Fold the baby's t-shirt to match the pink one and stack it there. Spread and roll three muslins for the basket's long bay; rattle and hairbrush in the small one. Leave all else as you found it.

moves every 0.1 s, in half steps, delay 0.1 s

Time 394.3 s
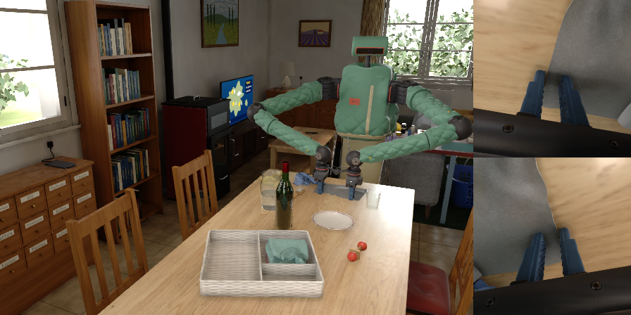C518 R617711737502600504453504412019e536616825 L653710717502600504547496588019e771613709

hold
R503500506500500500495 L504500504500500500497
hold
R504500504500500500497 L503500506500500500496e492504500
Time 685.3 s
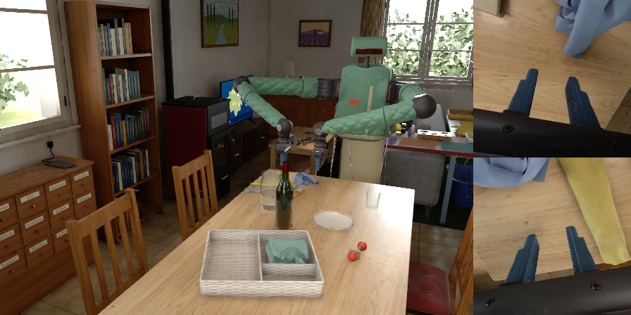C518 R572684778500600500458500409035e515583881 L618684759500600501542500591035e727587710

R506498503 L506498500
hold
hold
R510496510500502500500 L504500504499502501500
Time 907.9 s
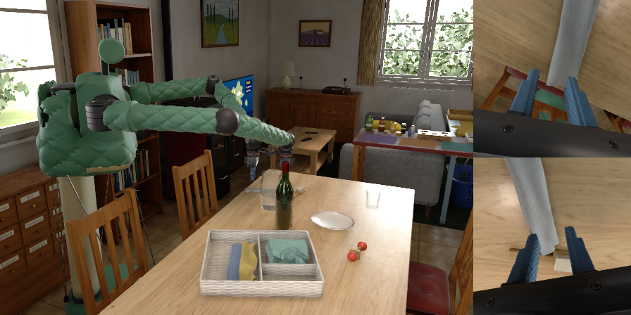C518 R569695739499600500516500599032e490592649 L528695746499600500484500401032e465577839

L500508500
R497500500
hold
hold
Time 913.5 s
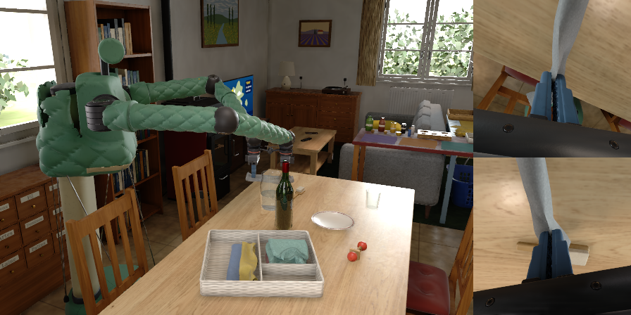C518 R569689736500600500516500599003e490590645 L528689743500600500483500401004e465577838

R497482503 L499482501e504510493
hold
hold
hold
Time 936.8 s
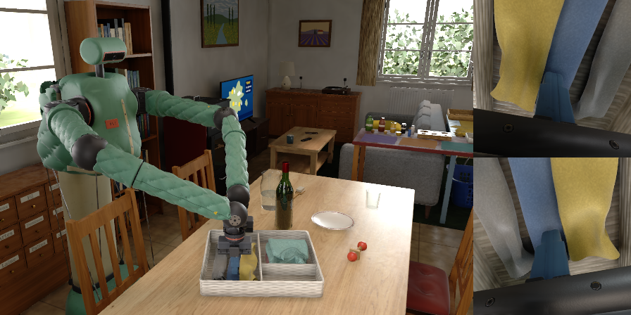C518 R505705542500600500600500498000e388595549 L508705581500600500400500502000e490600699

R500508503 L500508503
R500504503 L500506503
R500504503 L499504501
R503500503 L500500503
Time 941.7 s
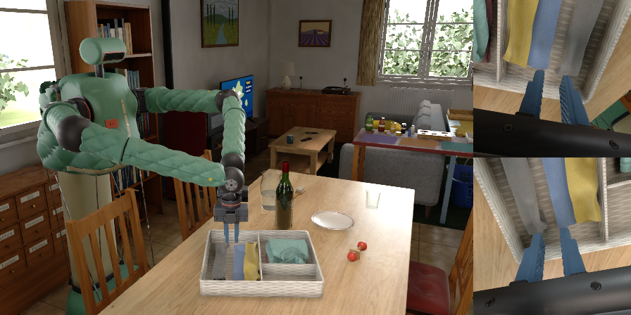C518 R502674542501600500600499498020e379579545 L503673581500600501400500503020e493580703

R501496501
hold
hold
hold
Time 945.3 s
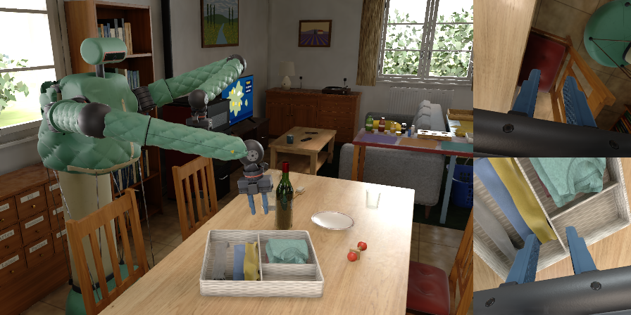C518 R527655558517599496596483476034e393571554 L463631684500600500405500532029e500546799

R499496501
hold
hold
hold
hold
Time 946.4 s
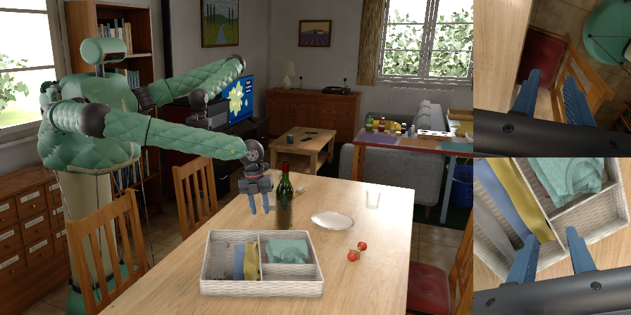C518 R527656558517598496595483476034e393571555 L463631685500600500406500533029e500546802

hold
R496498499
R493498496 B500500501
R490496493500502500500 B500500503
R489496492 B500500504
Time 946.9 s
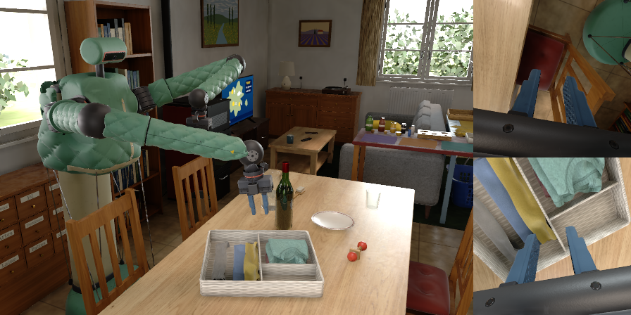C518 R527656557517598496595483476034e393571554 L463631685500600500406500533029e500546802

R486496489500502500500 B501500505
R483496486500502500500 B501499506
R482498484500504500500 B500499507
R479498482e501504501 B500500508
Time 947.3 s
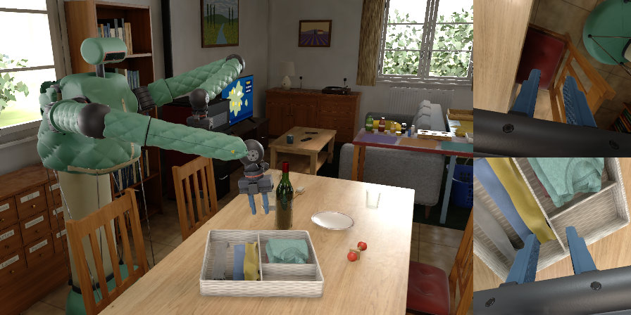C518 R527656557517599496595483475034e393571553 L464631687500600500405500531029e499546804

R473496479500504500500e499504499 B501500509
R473492476 B501499510
R470498473500504500500 B501499511
R469498472500506500500 B501499512
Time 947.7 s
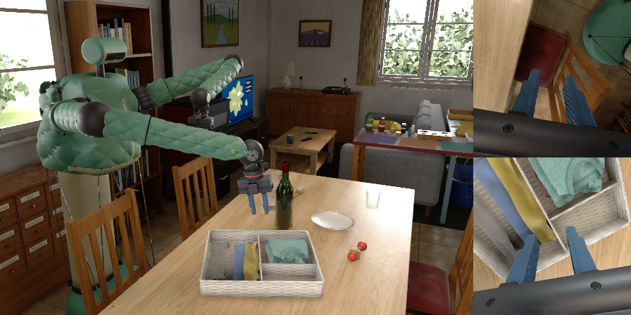C518 R527656558517599496595483475034e393570552 L465631690500600500404500529029e497546808

R467496467500506500500 B501499513
R465496467500504500500 B501499514
R462496465500506500500e487506490 B501499515
R460496463500506500500 B501499516
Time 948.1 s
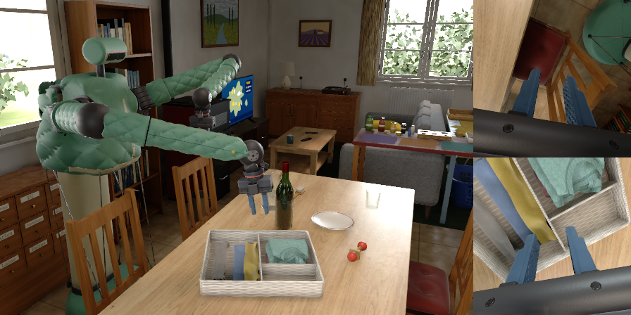C518 R527656558517598496595483475034e393570549 L466631695500600500403500525029e493546814

R459494462500506500500 B502499516
R456498459500508500500 B502499517
R456498456499508501500e477508486 B501499518
R453496456499506501500e475502486 B501499519
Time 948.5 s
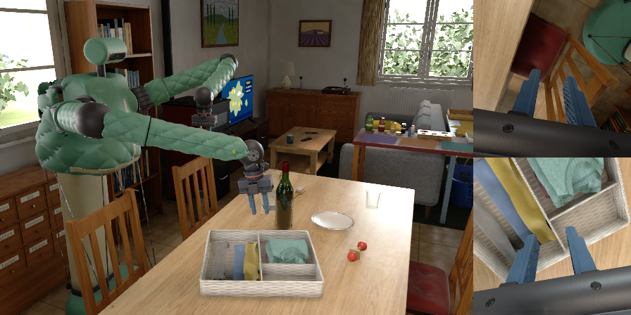C518 R527656558517598496595483475034e394570547 L468631701500600500402500520029e489546821

R449494455500508500500e472504483 B502499520
R448496450500508500500 B502499521
R448498450500508500500 B502499522
R448496450500508500500 B502498521
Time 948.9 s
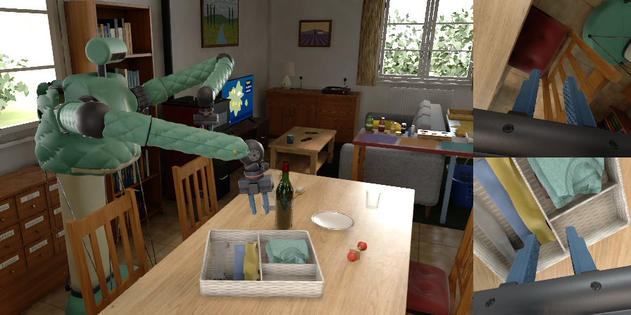C518 R527656558517598496595483476034e395569544 L470631709500600500401500514029e484546830

R445496448500508500500e466506480 B502498522
R443496446500510500500e465500482 B501499523
R445494448500510500500 B501499523
R442496448499510501500 B502498523
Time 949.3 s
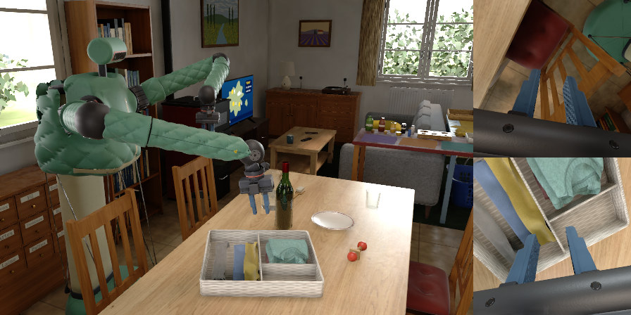C518 R528656558517598496595483475034e396568541 L471631717500600501400500507029e477546839

R441494443499510501500 B502498524
R439498439500508500500e455508477 B502499525
R439498442500508500500 B502499525
R439496445500510500500 B502498525
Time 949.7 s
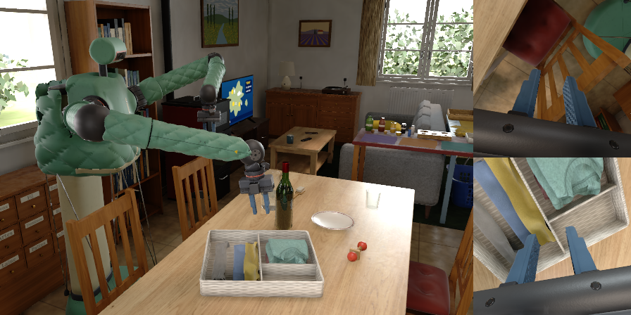C518 R528656559517598496596482476034e397570538 L471631726500600500400500500029e469546848

R436494442500510500500 B502498525
R438494441500510500500e453510479 B502499525
R436496439499510501500e455508480 B502499526
R439496442499510501500e455512480 B502498525
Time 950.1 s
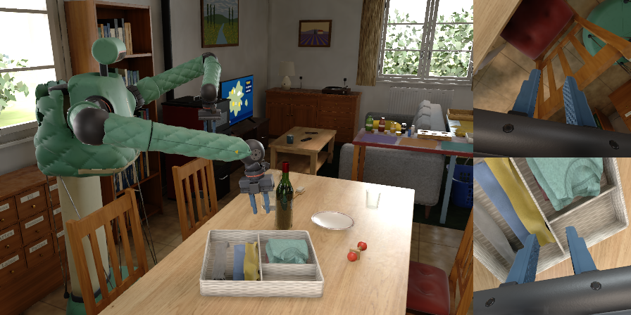C518 R528656559517598496595482476034e397572535 L471631735500600500400500494029e460546857

R438496441500510500500e451514479 B502498525
R438498438500510500500 B502498526
R436498439500510500500 B502498526
R438494441500510500500 B502499525
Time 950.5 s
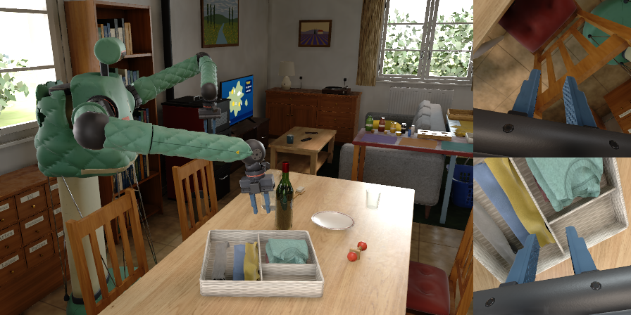C518 R528656560517598496596483476034e398575533 L471631744500600500401500486029e450546866

R438496441500510500500 B502499525
R439496442500510500500 B502498525
R439496442499510501500 B502498525
R439496442499510501500 B502499524
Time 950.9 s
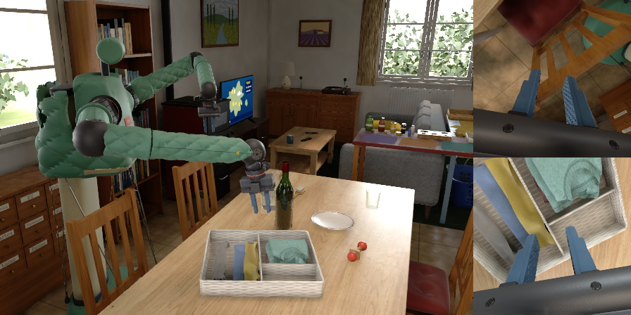C518 R529656560517598496596482476034e397580531 L469631755500600500403500478029e439546873

R441496443500510500500 B502499524
R441496443500508500500 B502498524
R443496446500508500500 B502498523
R445498445500510500500 B502499523
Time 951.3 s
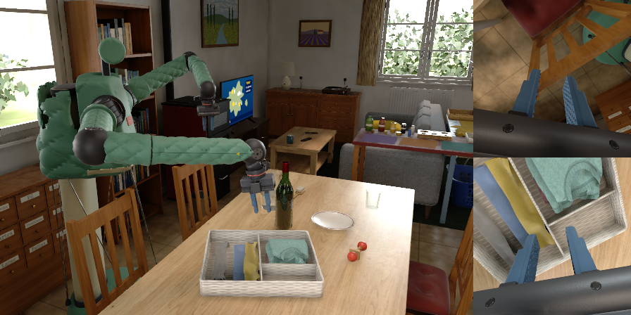C518 R529656561517598496596482477034e397586530 L467631764500600500404500471029e429547880

R446496446500510500500 B502499523
R448496450499508501500 B502498521
R448496450499508501500 B502499521
R452496452500508500500e456524493 B502499520
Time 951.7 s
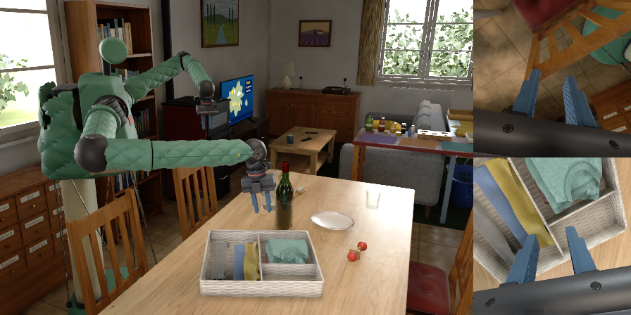C518 R530656561517598496596483477034e398592530 L465631772500600500407500464029e419547885

R451496453500508500500e456530493 B502499520
R452496455500506500500 B501499519
R453496456500506500500 B501499519
R456498459500508500500 B501499518
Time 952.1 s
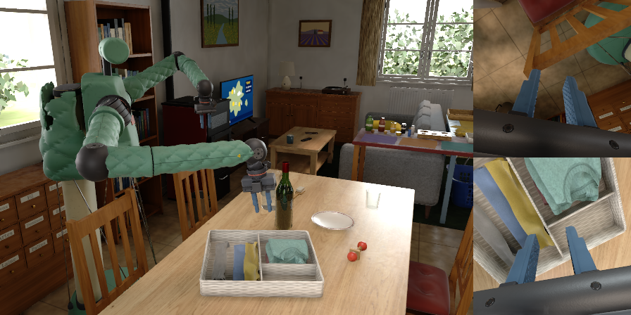C518 R530656561517598496596483477034e397599531 L462631779500600500409500459029e409547890

R460496460500508500500 B501499517
R462496462500506500500 B502499516
R463496463500506500500e472520497 B502499515
R465496467e476522499 B501499514
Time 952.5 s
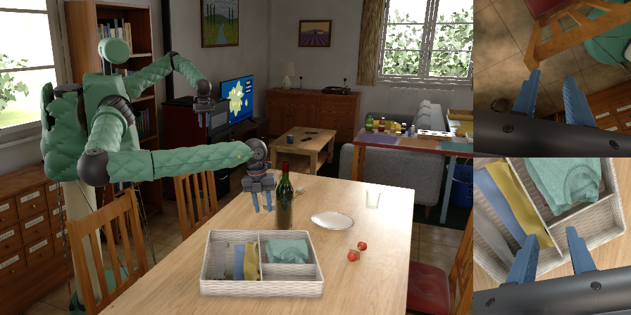C518 R530656562517598497596482477034e398604533 L460630785500600500411500454029e401547893

R467496470499504501500 B501499513
R469496472499506499500 B501499512
R472496475 B501499511
R473498476500504500500 B501499510
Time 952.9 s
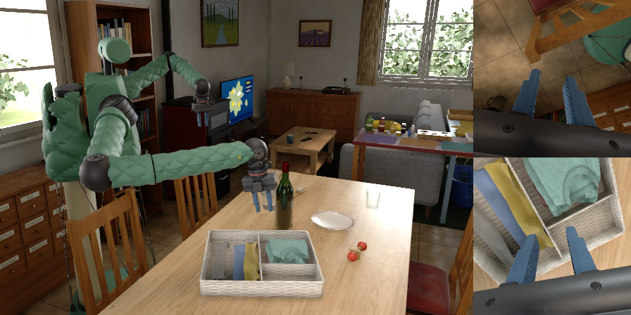C518 R530656562518598496596482477034e398609534 L458631789500600500413500451029e395547895

R477496477 B500499509
R479496479500504500500e492510500 B500500509
R480496483500504500500 B501500507
R483496489 B501499506
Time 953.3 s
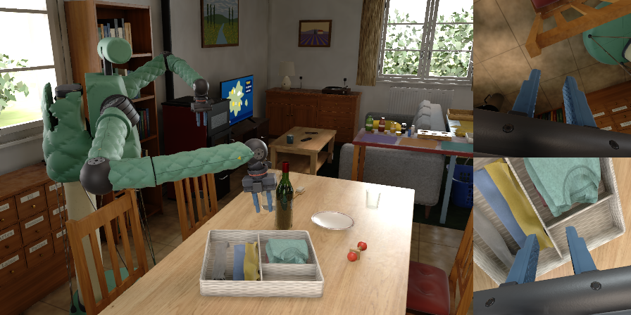C518 R531656562517598497596482477034e398612535 L456631792500600500414500449029e390547896

R486498489 B500499505
R489498492500502500500 B500500504
R490494493 B500500503
hold
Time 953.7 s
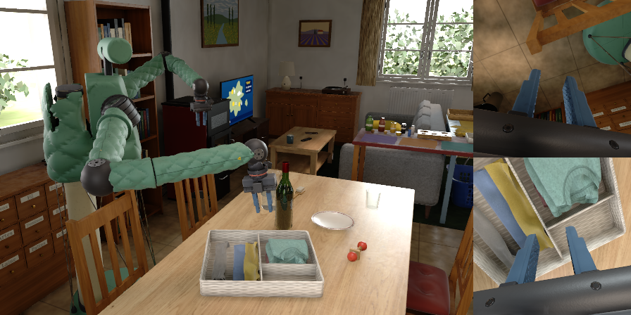C518 R531656562517598497596483477034e398613535 L455631794499600500415500448029e388547897

R496496499
hold
hold
hold
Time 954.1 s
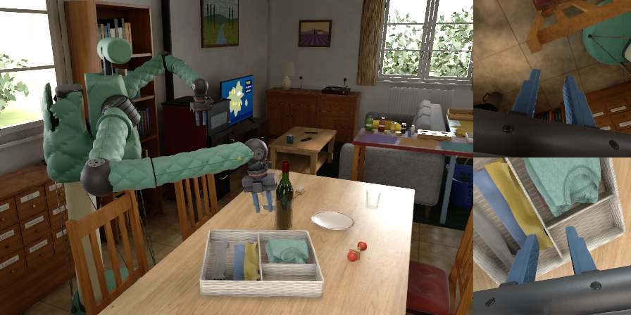C518 R531656562517598497596483478034e398614535 L455631794500600500415500447029e387547897

R506496503
R517496503500502500500
R535498504499506499500
R552502507499508499500
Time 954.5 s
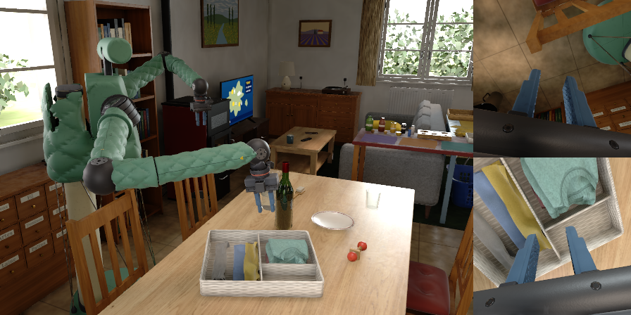C518 R534656562517598496596483476034e400612536 L455631794500600500415500447029e387547897

R572506513500510497500e581464513
R582510514499510496500
R588510514499512496500
R589514516497512497500
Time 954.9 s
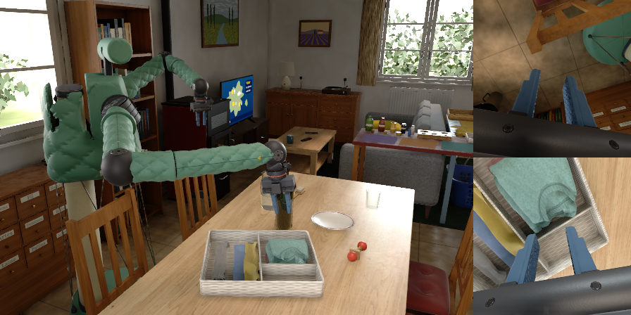C518 R550659565518598494593481470034e414606538 L455631794499600500415500447029e387547897

R586516518497512497500
R585518520499512496500
R585520520499514496500
R581522521499514496500
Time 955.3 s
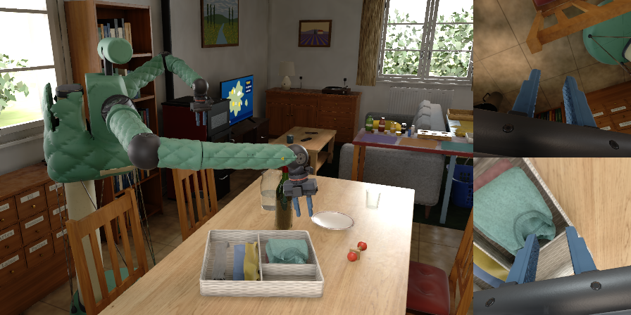C518 R569663568519598491590479461034e433594544 L455631794499600500415500447029e387547897

R579524523499512496500e600456558
R579526523499512496500e605458565
R576528523499512496500e600466569
R576534525499512496500
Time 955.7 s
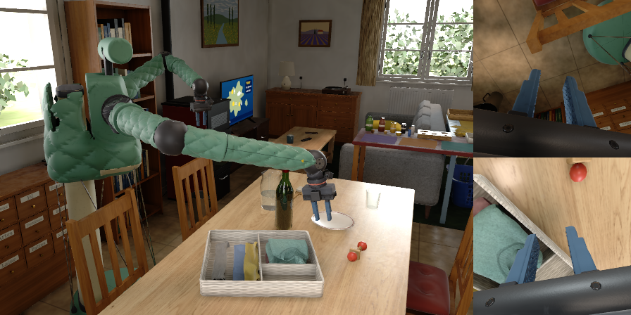C518 R587670572520597489585477453034e452586554 L455631794499600500415500447029e387547897

R574538525499512496500
R571542528497512497500
R571548531497514497500
R565548528499512496500
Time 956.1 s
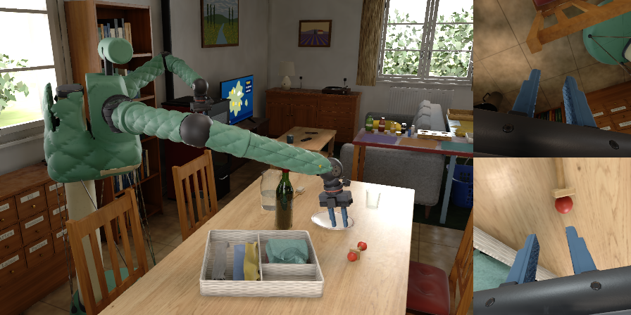C518 R604679578520597486580475446034e471583569 L455631794500600500415500447029e387547897

R555542524499510496500
R542534523499508496500e558550569 Le513506496
R528522517499506496500e542550551
R513514507499504499500e530542538
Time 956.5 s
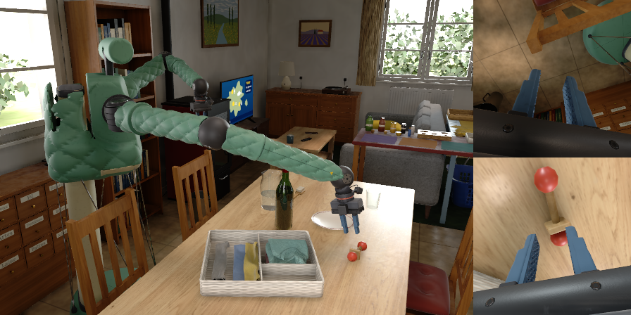C518 R616689583521596483576473440034e484589582 L455631794499600500415500447029e387547897

R503502503e520524528
hold
hold
hold
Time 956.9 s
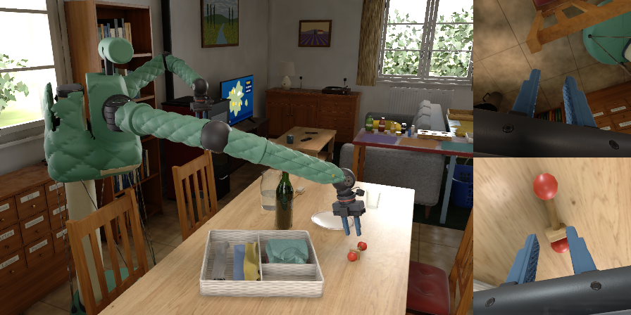C518 R617690584521596483575472440034e486592584 L455631794500600500415500447029e387547897

hold
R497494503
hold
R497494503
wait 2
R503520497500498500500
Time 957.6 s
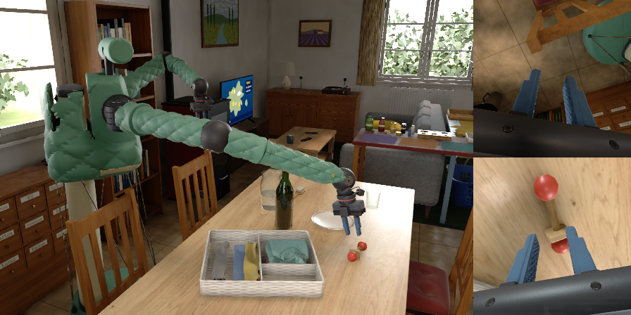C518 R618690584521596483575472440034e486592585 L455631794500600500415500447029e387547897

R510544493500496500500
R513558490500496500500
R513554490500496500500
R508540494
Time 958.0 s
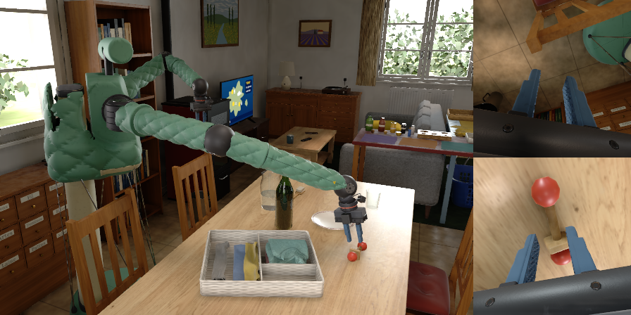C518 R620699582521596483576473441034e489598589 L455631794500600500415500447029e387547897

R503524494
R500514497
R499512499
R499508499
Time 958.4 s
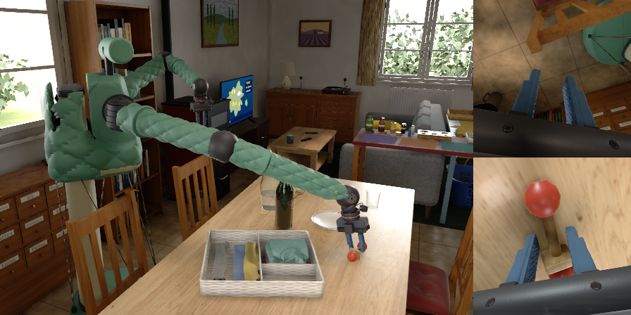C518 R622707581521596484577473442034e492604594 L455631794500600500415500447029e387547897

hold
hold
R496492501499500499466
hold
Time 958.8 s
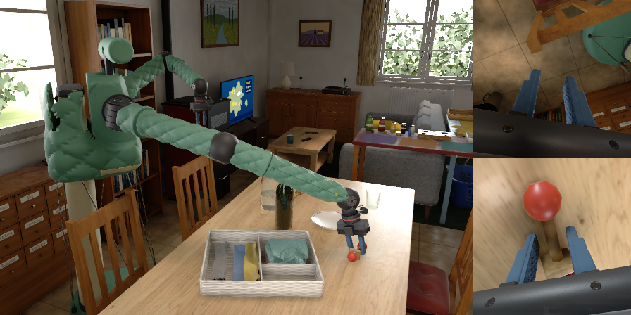C518 R622709581522596484577473442034e492606595 L455631794499600500415500447029e387547897

hold
hold
hold
hold
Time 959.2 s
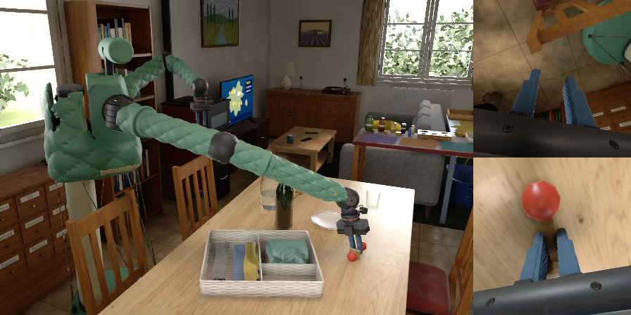C518 R622708581522596483577472442013e492605595 L455631794500600500415500447029e387547897

hold
hold
R496480501e516502524
R496462501
R490442501
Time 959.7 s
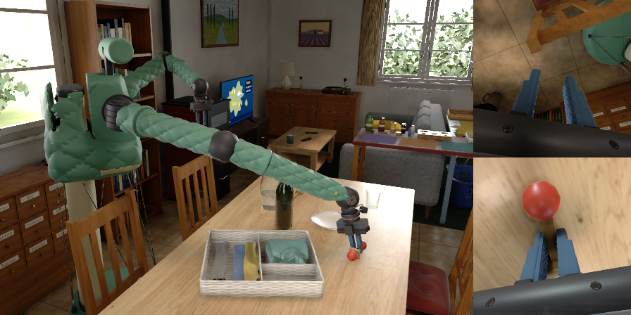C518 R622707581522596483577472442013e492604594 L455631794499600500415500447029e387547897

R483430500
R480424500
R482428501
R489452503
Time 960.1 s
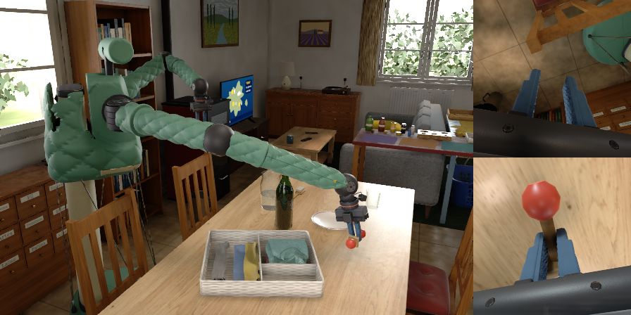C518 R620695581522596483577472442013e488596587 L455631794500600500415500447029e387547897

hold
hold
hold
R490488496500502500500
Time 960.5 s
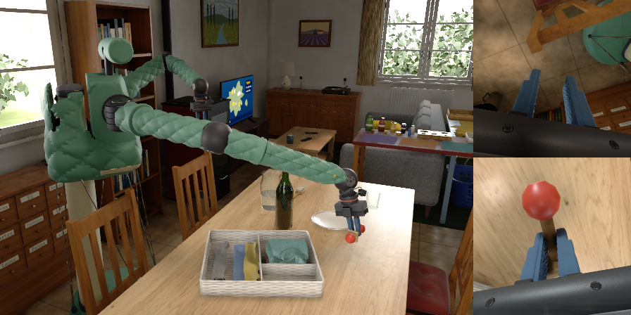C518 R619690581522596483577472442013e486594585 L455631794499600500415500447029e387547897

R484478490500506500500e507496510
R476464482500510500500
R466454475500514500500
R455448460500520500500
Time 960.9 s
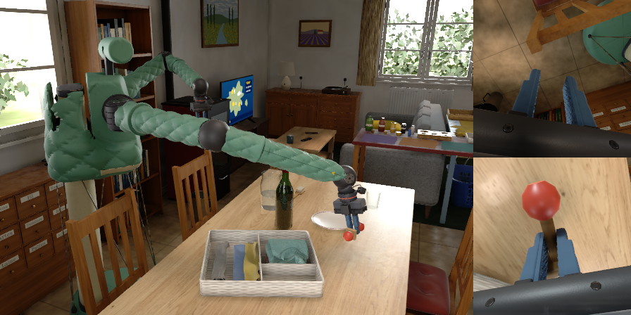C518 R616685578521596482573472438013e484591582 L455631794500600500415500447029e387546897

R448448456500524500500
R441462452500526500500
R434478450500526500500e470494467
R429490449501528501500e465496467
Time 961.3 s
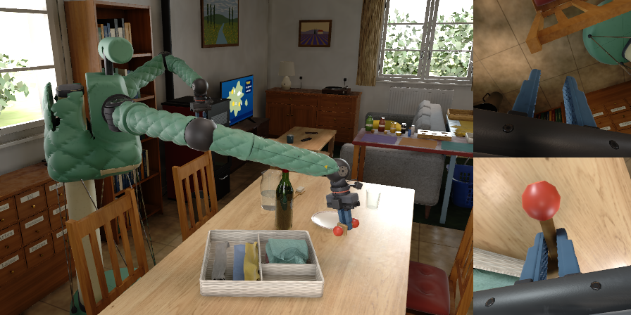C518 R605677568518596478561472426013e474587571 L455631794500600500415500447029e387547897

R428492450500526500500e463504466
R424496449500526500500e455506463
R422496450500526500500
R419494448501528501500
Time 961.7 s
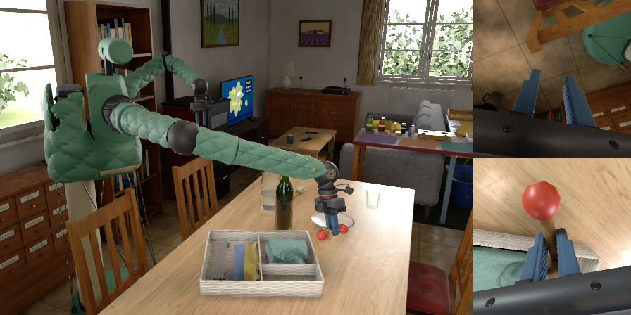C518 R592676559514596476548472417013e461587560 L455631794499600500415500447029e387547897

R418496446501526501500
R422496448499526501500
R425498450499526501500
R426502449500526500500
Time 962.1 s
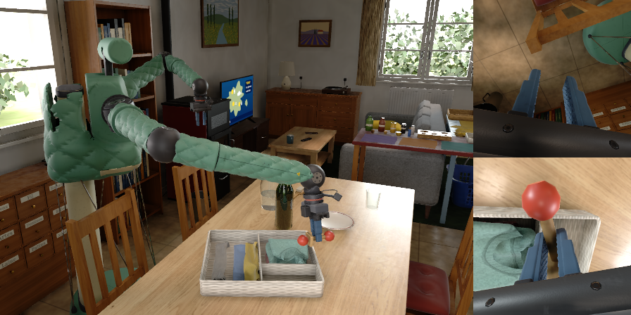C518 R575676547509596474530472409013e447591551 L455630794500600500415500447029e387547897

R431508448500526500500
R432520446500526500500
R436528448500526500500
R448528456500522500500
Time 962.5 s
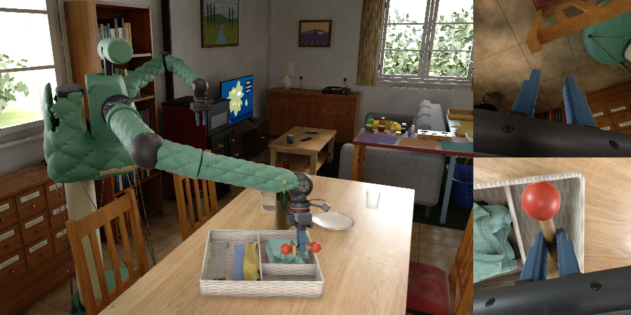C518 R558680534503596472509472404013e435594544 L455631794500600500415500447029e387547897

R458524466500518500500
R469514477500512500500
R480506486500508500500
R490500496
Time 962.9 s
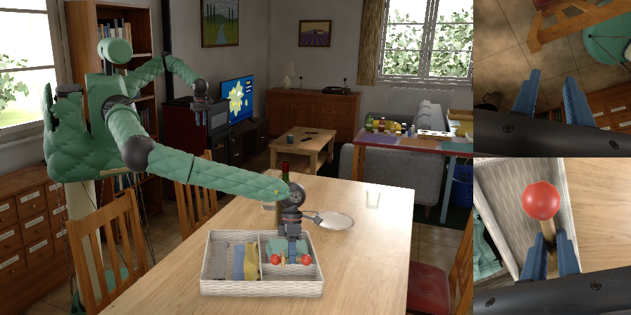C518 R551685527500596472498472404013e429595542 L455631794499600500415500447029e387547897

hold
R497496500
R497496500
R497500500
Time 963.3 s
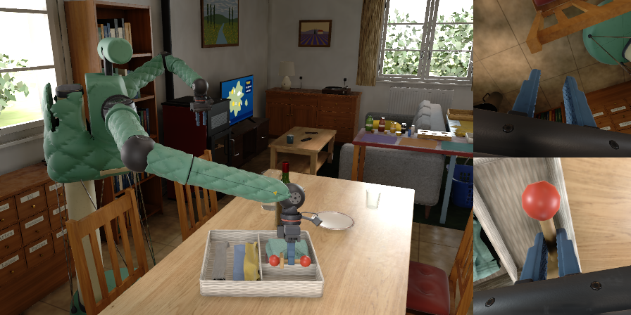C518 R550686527499596472497472404013e429596542 L455631794499600500415500447029e387547897

R500522500
R501544499500498500500
R506556497
R503556497500498500500
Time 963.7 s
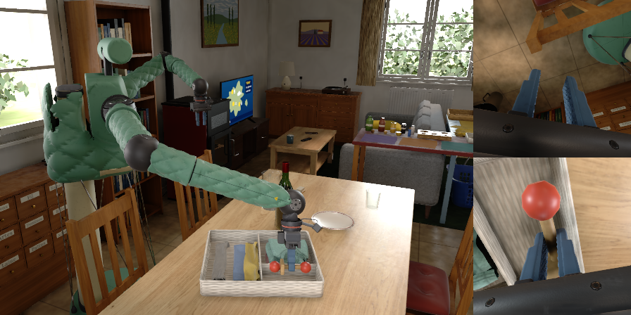C518 R551693526499596473498473404013e431595543 L455631794500600500415500447029e387547897

R503542497
R499528499
R497520497
R496520499
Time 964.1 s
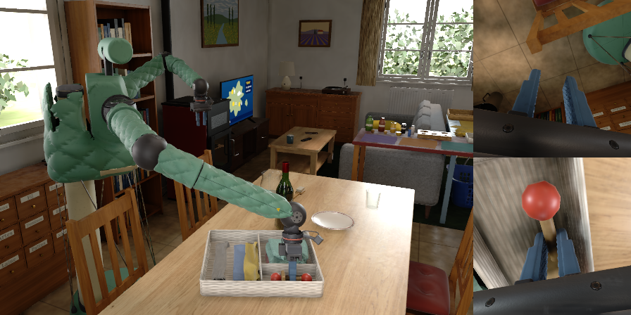C518 R552702525499596472498472404013e436595545 L455631794499600500415500447029e387547897

R499514501
R499506501
R499502501
R497502500
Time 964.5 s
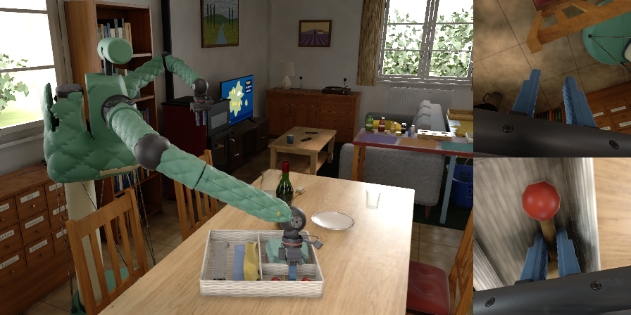C518 R552706525500596473498473404013e438595546 L455631794500600500415500447029e387547897

hold
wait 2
R496494501500500500505
hold
R497496500500500500510
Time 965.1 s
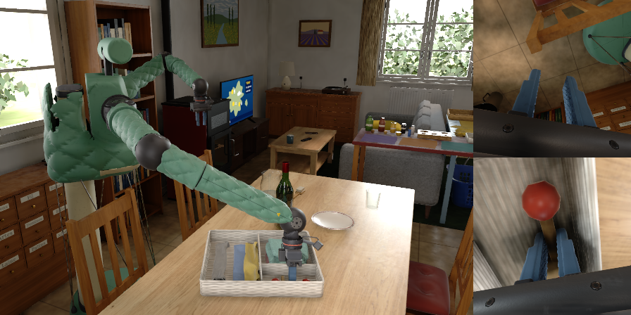C518 R552707525499596472498472404013e439595546 L455631794500600500415500447029e387547897

R499496501500500500503
hold
hold
hold
